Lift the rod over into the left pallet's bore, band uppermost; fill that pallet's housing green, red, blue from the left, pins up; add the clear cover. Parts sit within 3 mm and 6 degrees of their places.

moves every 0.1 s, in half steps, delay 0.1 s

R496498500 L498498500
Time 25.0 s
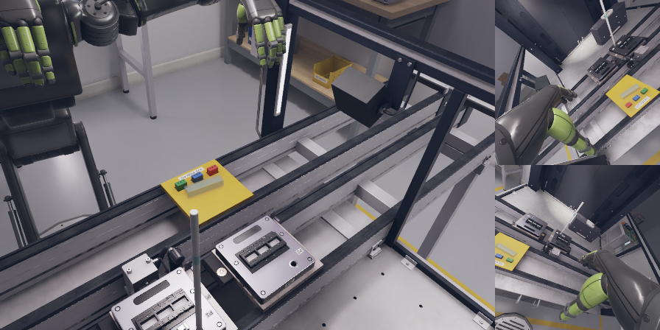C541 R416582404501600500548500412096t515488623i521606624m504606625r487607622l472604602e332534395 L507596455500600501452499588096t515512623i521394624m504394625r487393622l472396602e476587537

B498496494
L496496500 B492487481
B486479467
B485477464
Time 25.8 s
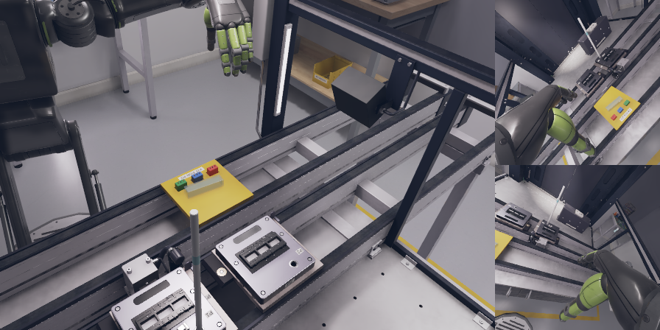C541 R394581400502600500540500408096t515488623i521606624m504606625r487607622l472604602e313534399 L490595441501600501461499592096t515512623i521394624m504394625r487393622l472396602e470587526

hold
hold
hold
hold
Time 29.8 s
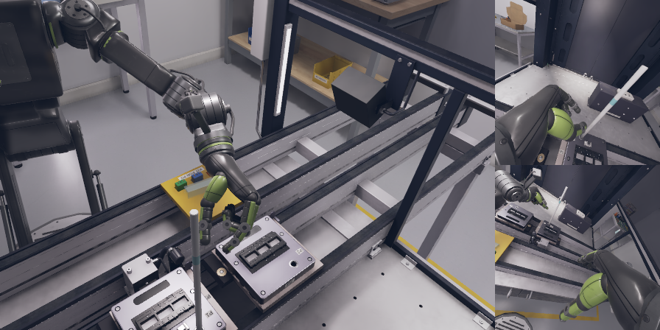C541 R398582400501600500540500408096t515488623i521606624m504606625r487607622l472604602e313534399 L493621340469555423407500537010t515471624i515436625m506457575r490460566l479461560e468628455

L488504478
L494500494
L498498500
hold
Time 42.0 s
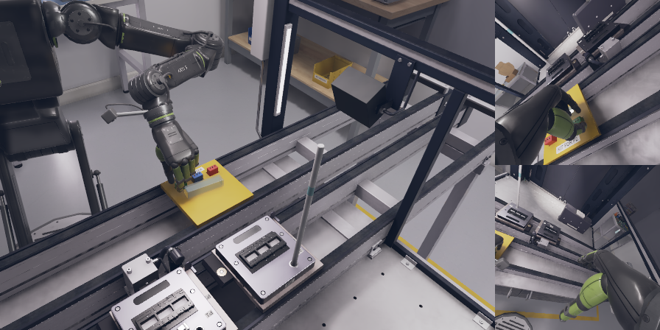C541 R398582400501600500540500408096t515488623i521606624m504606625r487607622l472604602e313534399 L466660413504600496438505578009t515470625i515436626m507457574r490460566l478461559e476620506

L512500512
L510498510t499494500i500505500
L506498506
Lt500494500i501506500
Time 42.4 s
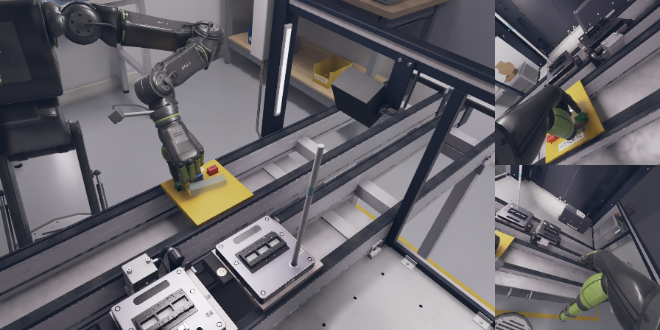C541 R398582400501600500540500408096t515488623i521606624m504606625r487607622l472604602e313534399 L469660415504600496438505578005t515468625i515438626m507457574r490460566l478461559e477615509

L498500502t500499500
Lt501495498i501505498
Lt501490497i501509497m500500497r500500498l501499498
Lt501487496i501511496r500500497l501499497
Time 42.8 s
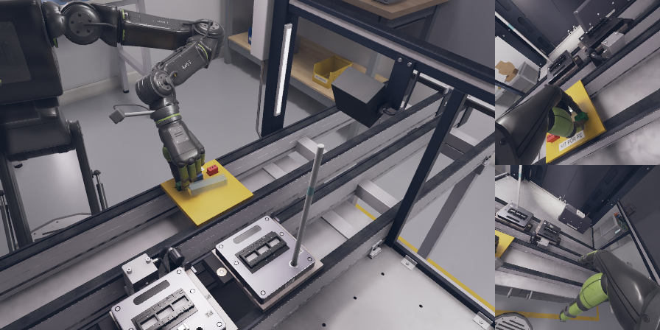C541 R398582400501600500540500408096t515488623i521606624m504606625r487607622l472604602e313534399 L469660415504600496438505578002t515466625i516441626m507457574r490460566l478461559e477614509

Lm500500497
Li502511496m500500497r500500497l501499497
L498494500m500500497r500500497
L498478500t501490497i501510497m500500497l500500498
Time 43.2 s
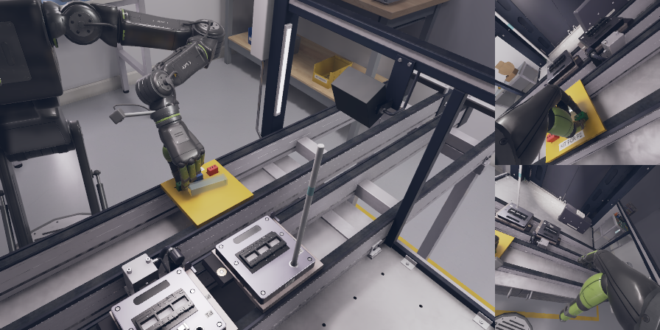C541 R398582400501600500540500408096t515488623i521606624m504606625r487607622l472604602e313534399 L469661415504600496438505578001t515465625i516441625m507456570r490459562l479460556e477614509

L500458498t501491497i501508497m500500497r500499497l500500498
L516444484i501508498m500500497l500500498
L539442467t501492498i501508498m500500497r500499497l500499498
L561458449i501507498r500499498
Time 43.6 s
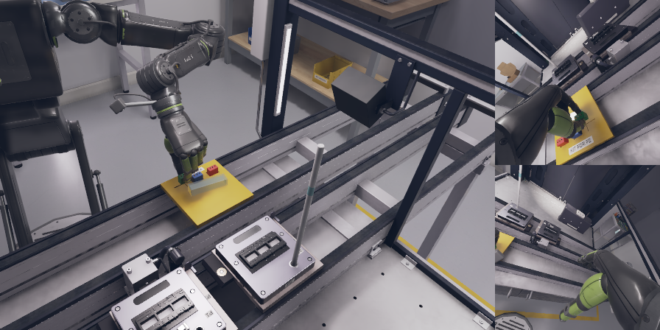C541 R398582400501600500540500408096t515488623i521606624m504606625r487607622l472604602e313534399 L474650411504600496438506578001t515465624i516441626m507456566r490459558l478460553e477615506

L575478436m500499498l500499499
L579488432502500500500t501492498
L581488432
L581488432m500500501
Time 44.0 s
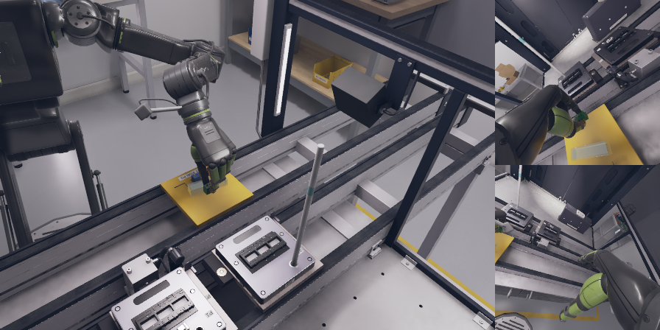C541 R398582400501600500540500408096t515488623i521606624m504606625r487607622l472604602e313534399 L489647399503600497438504578002t515465625i516441626m507455564r490458557l478459552e477622494

L581488432t501493498r500500501
L581488432l501500501
L581488432500498498500
L577492434
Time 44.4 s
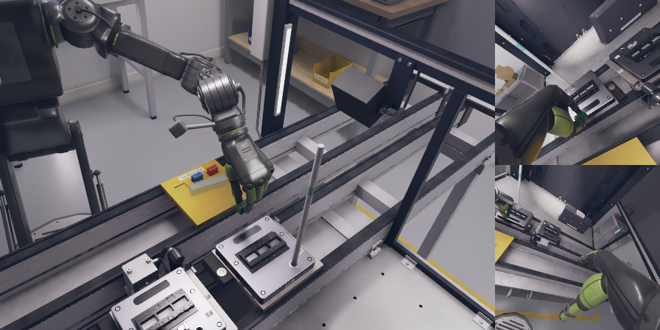C541 R398582400501600500540500408096t515488623i521606624m504606625r487607622l472604602e313534399 L507645383503600498438503578002t515465625i516441626m507455565r490458558l479459552e476625476

L567496439
L549504455
L529510469
L512516486
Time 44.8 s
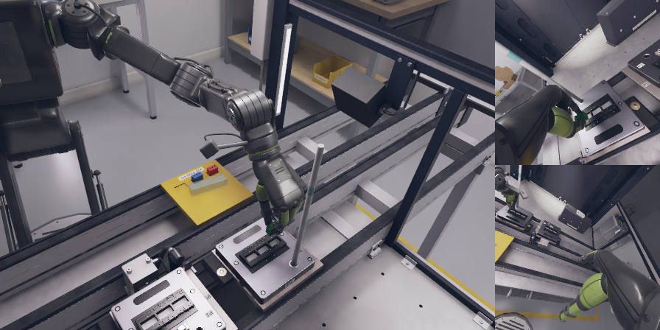C541 R398582400501600500540500408096t515488623i521606624m504606625r487607622l472604602e313534399 L520646371503600499438503578002t515465625i516441626m507455565r490458558l479459553e472620458

L504516498500500498500
L500510502
hold
hold
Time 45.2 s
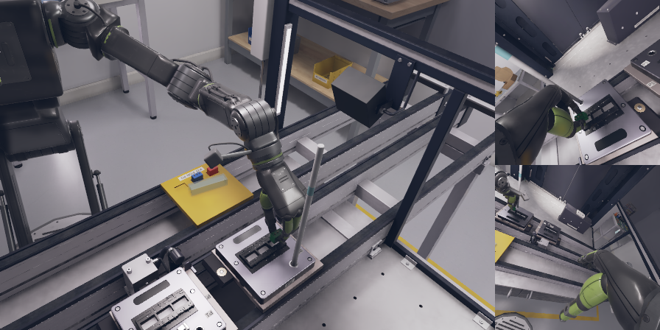C541 R398582400501600500540500408096t515488623i521606624m504606625r487607622l472604602e313534399 L521649370503600499438503578002t515465625i516441626m507455565r490458558l479459553e471620456

hold
hold
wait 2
L496502502500500498500
L494506502500502498500
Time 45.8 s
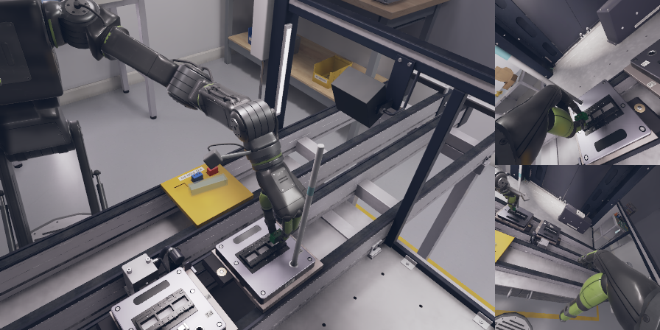C541 R398582400501600500540500408096t515488623i521606624m504606625r487607622l472604602e313534399 L521649370504600499438503578002t515465625i516441626m507455565r490458558l479459553e471620456

L494506502500502498500
L496502502
L496502502
L496504502
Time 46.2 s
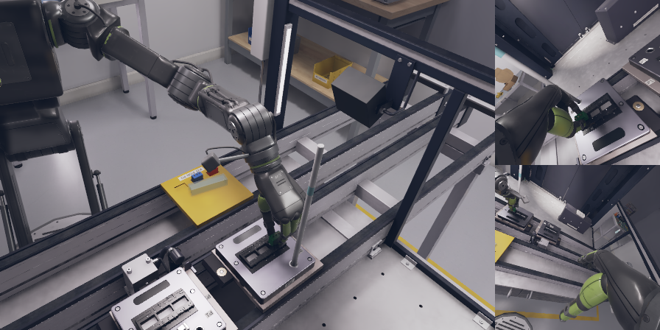C541 R398582400501600500540500408096t515488623i521606624m504606625r487607622l472604602e313534399 L521650370505600499438504579002t515466625i516441625m507455565r490458558l479459553e471621456

hold
L498500500
hold
L498498502
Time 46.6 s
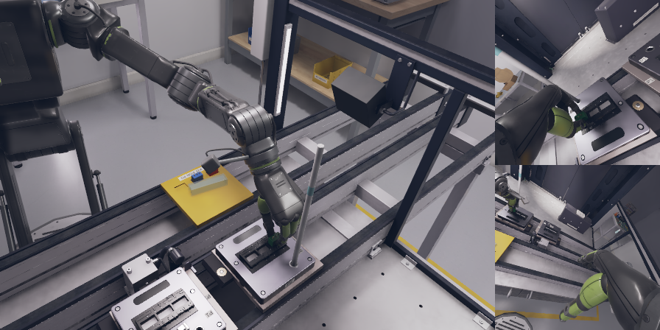C541 R398582400501600500540500408096t515488623i521606624m504606625r487607622l472604602e313534399 L521651370505600499438504579002t515466625i516441625m507455565r490458558l479459553e471621457

hold
hold
Lt500496499i500503499
Lt499500500i500501500
Lt500502500i500498500
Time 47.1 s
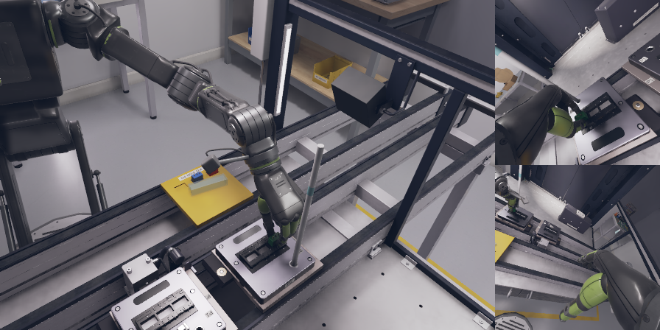C541 R398582400501600500540500408096t515488623i521606624m504606625r487607622l472604602e313534399 L521651370505600499438504579002t515466625i516441626m507455565r490458558l479459553e471621457

Lt500505500i500496500
Lt500505500i499496500
hold
Lt500504500i500499500
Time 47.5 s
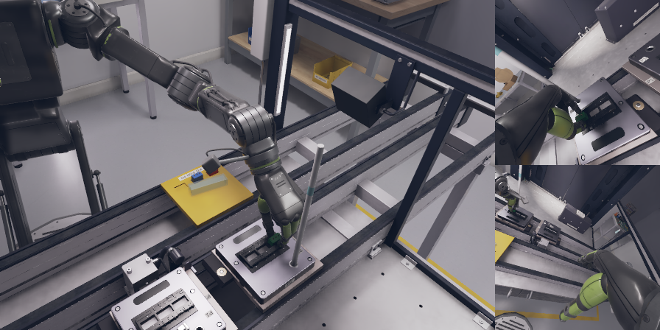C541 R398582400501600500540500408096t515488623i521606624m504606625r487607622l472604602e313534399 L521651370505600499438504579007t515469624i515437626m507455565r490458558l479459553e471621457

hold
L496488502t500501500m500500502r500500502l500501502
L496468502m500501505r500500503l500501504
L486462522m499500504r500500504
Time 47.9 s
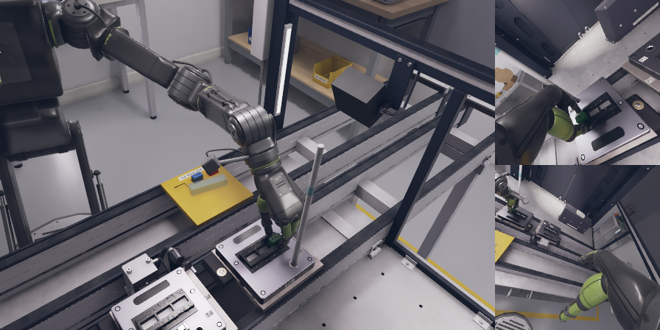C541 R398582400501600500540500408096t515488623i521606624m504606625r487607622l472604602e313534399 L521651370505600499438504579011t515472624i515436626m507455565r490458559l479459553e471621457

L469474555m499499504r500500503l500500503
L456490581m500500502e524520599
L450500593498500502500t500499500m500500502r500500502l500500502e524512613
L448508597498500502500m500500502
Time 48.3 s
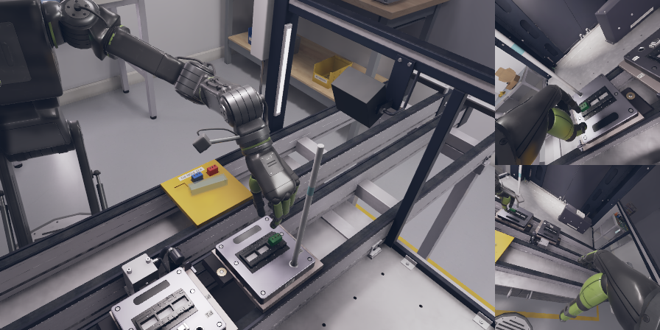C541 R398582400501600501540500408096t515488623i521606624m504606625r487607622l472604602e313534399 L514646383505600498438505579011t515472625i515436626m506456571r490458563l478460557e476623475

L446508595m500500502
L446508593500500502500m500500502r500501501l500501501
L448508593
L450508589498500502500m500501501r500501501
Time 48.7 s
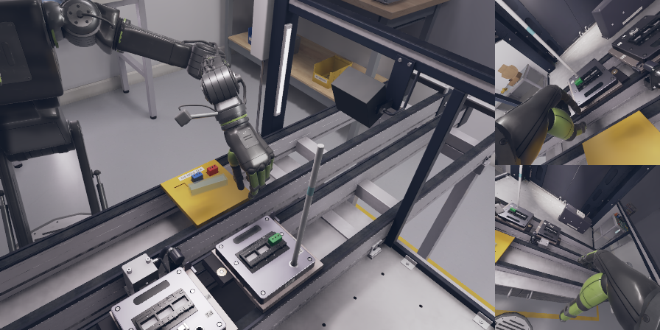C541 R398582400501600501540500408096t515488623i521606624m504606625r487607622l472604602e313534399 L504649403505600497438506578010t515471625i515436626m506456573r490459565l478460559e478617501

L452506579m500501501r500501501l501500500
L454504571e482328572
L454504569e469334549
L458506573e459368541
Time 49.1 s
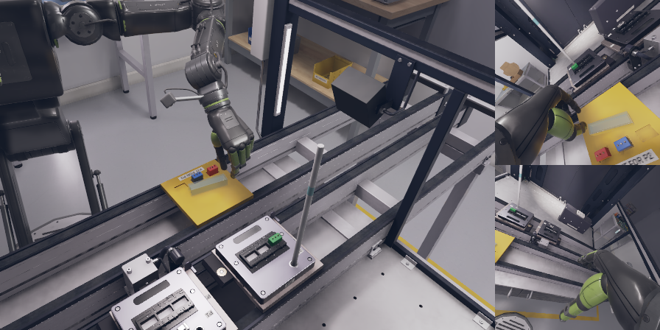C541 R398582400501600500540500408096t515488623i521606624m504606625r487607622l472604602e313535399 L495651418505600496438506578010t515471625i515436626m506457574r490460566l479461559e476593516

L467506561498500502500
L479504540
L490500520500500502500
hold
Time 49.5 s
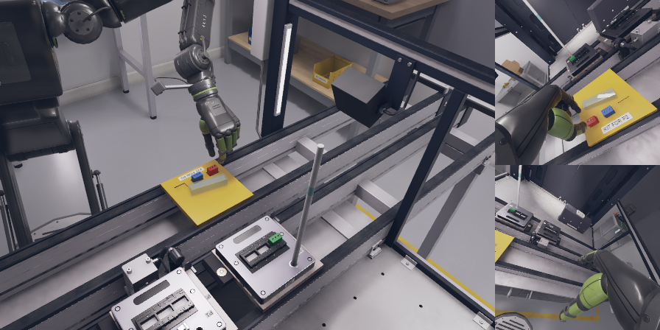C541 R397582400501600500540500408096t515488623i521606624m504606625r487607622l472604602e313534399 L488652431504600494438507578010t515471625i515436626m506457574r490460566l479461559e468572523

hold
hold
hold
L496498500
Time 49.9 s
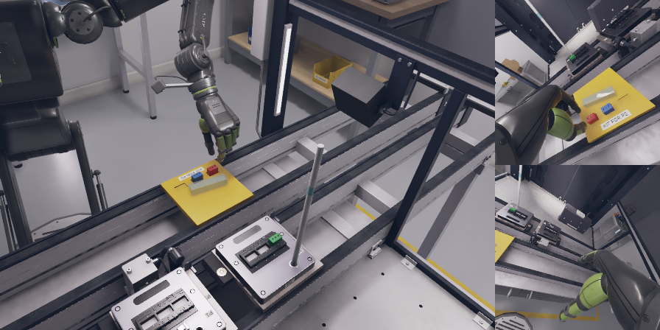C541 R398582400501600500540500408096t515488623i521606624m504606625r487607622l472604602e313534399 L488652432503600495438506578010t515471625i515436626m506457574r490460566l479461559e468572523

L496502498
L492510494
L490520492
L490526492502500500500
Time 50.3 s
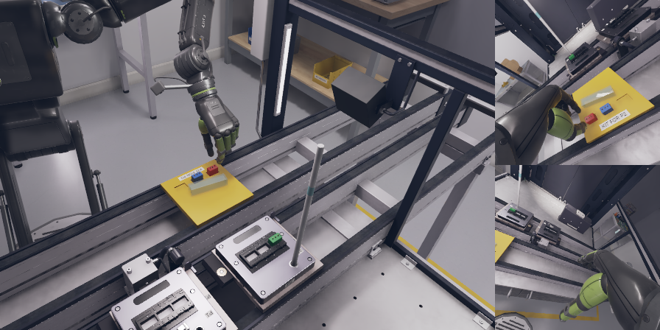C541 R398582400501600500540500408096t515488623i521606624m504606625r487607622l472604602e313534399 L487653431503600495438506578010t515471625i515436626m506457574r490460566l479461559e469574522

L490526494
L492520496
L494514498t500494500i500506500
L496506500
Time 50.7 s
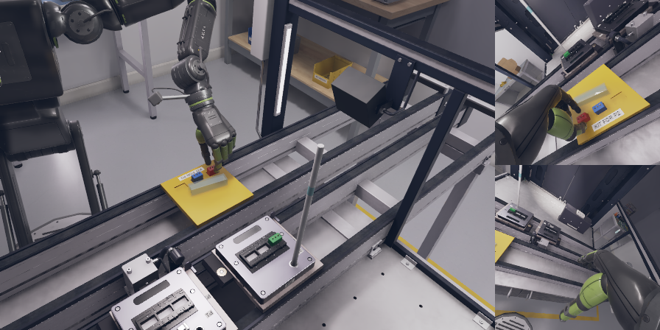C541 R398582400501600500540500408096t515488623i521606624m504606625r487607622l472604602e313534399 L486659430503600496438505578010t515471625i515436626m506457574r490460566l479461559e472579521

Lt500494500i500507500
L498498500t500499500
Lt500495498i501506498
Lt501490497i502510496m500500497r500500497l500500498
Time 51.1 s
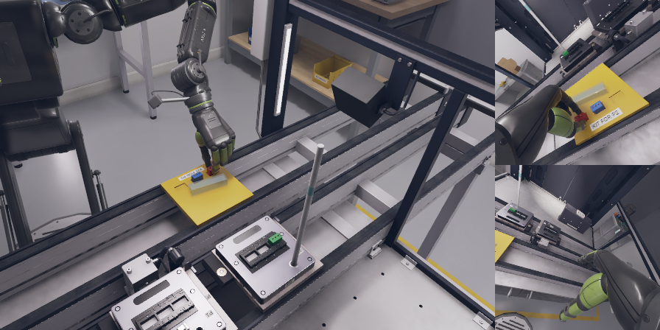C541 R398582400501600500540500408096t515488623i521606624m504606625r487607622l472604602e313534399 L486660429503600496438505578003t515467625i515441627m506457574r490460566l479461559e472580521

Lt501487495i502512495
Lt501488496m500500497r500500497l501500497
Lt501487496m500500497r500500497
L498490502t501489497i501510497m500500497r500500497l501500498
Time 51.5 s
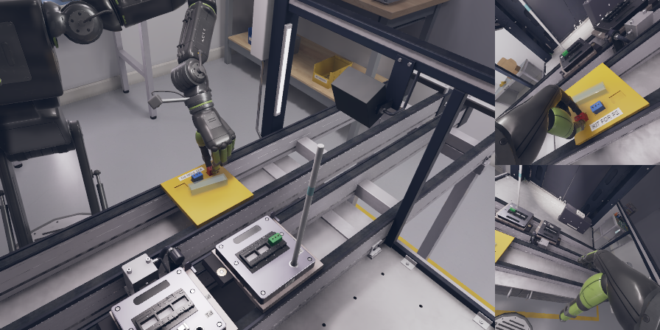C541 R398582400501600500540500408096t515488623i521606624m504606625r487607622l472604602e313534399 L486660429503600496438505578001t515466624i516442625m506457571r490460563l479461557e472581520

L498474502t501490497i501509497m500500497r500500497l500500498
L500456492t501491498m500500497r500500497l500500498
L507442476t501492498i501508498m500500497l500500498
L515446456m500500497r499499498l500499498
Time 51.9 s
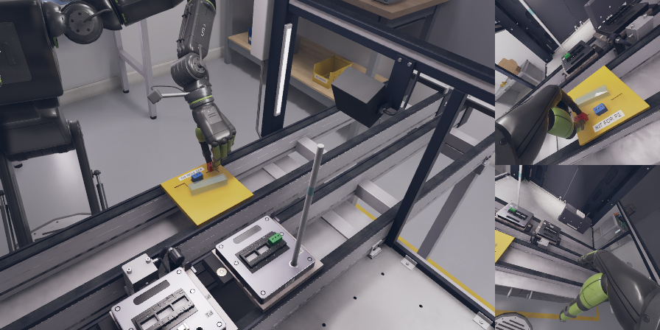C541 R398582400501600500540500408096t515488623i521606624m504606625r487607622l472604602e313534399 L486655429503600495438505578002t515466624i516442626m507456568r491460559l479460554e471578521

L523468438
L532486431t501492498m500499498l500499499
L536492425m500499499r500498500e523676432
L536492419i501507498e510656402
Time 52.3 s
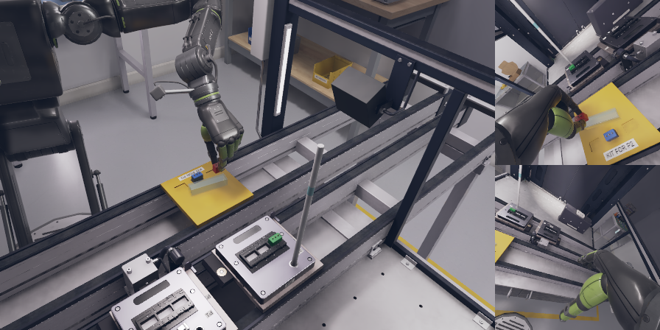C541 R397582400501600500540500408096t515488623i521606624m504606625r487607622l472604602e313534399 L491648417503600496438505578002t515466624i516442626m507456565r490459558l478459552e477597515

L534490411e500614386
R494498500 L534490409t501493498m500500501e497570384
L534488409500498498500
L536488409
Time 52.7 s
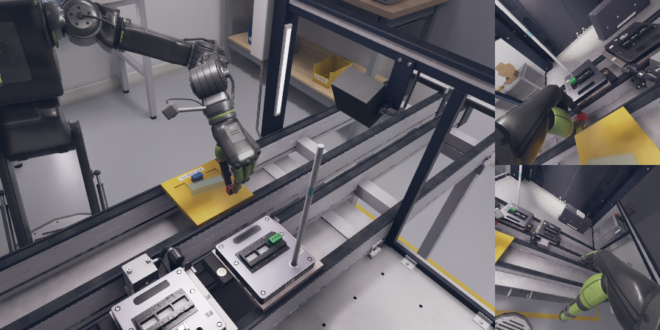C541 R398582400501600500540500408096t515488623i521606624m504606625r487607622l472604602e313534399 L500647398502600496438504578003t515466624i516442626m507455564r490458558l478459552e477623492

L538488411
L540488411
L540492417
L540496427
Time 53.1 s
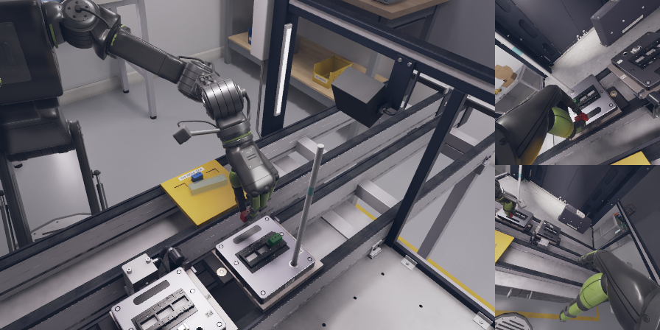C541 R398582400501600500540500408096t515488623i521606624m504606625r487607622l472604602e313534399 L508645378502600497438503578003t515466624i516442626m507455565r490458558l478459552e474624468

L531504449
L523508472
L514512490
L506510498
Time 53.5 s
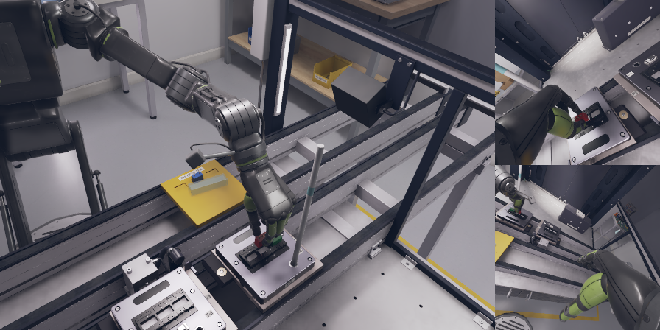C541 R398582400501600500540500408096t515488623i521606624m504606625r487607622l472604602e313534399 L515647365502600497438504578003t515466624i516442626m507455565r490458558l478459552e470621454

L500508502
hold
hold
hold
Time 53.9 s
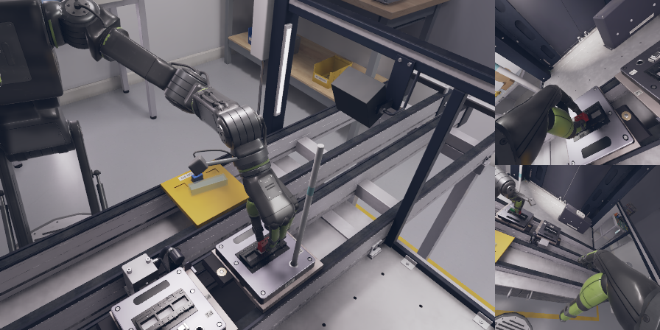C541 R398582400501600500540500408096t515488623i521606624m504606625r487607622l472604602e313534399 L515649365503600496437505578003t515466624i516442626m507455565r490458558l478459552e470621454

hold
hold
L498498502500498500500
L496500500498494500500
L496500500
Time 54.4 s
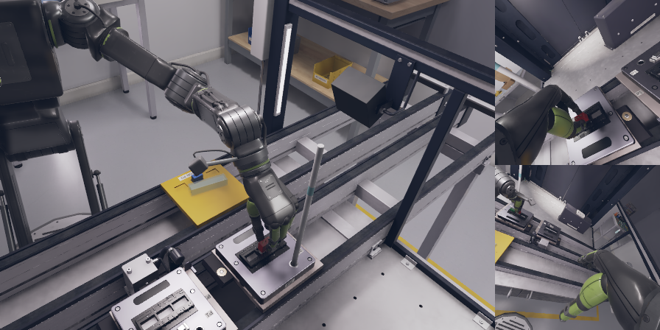C541 R398582400501600500540500408096t515488623i521606624m504606625r487607622l472604602e313534399 L516649365503600496436505577003t515466624i516442626m507455565r490458558l478459552e470621454

L496500502
L498502502
L498504502
L498506502
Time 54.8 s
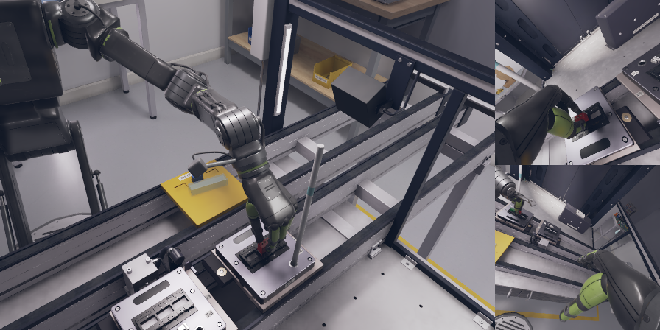C541 R398582400501600500540500408096t515488623i521606624m504606625r487607622l472604602e313534399 L515650365503600495435506576003t515466624i516442626m507455565r490458558l478459552e470622454

L498506502502500500500
L498506502
L498506500
hold
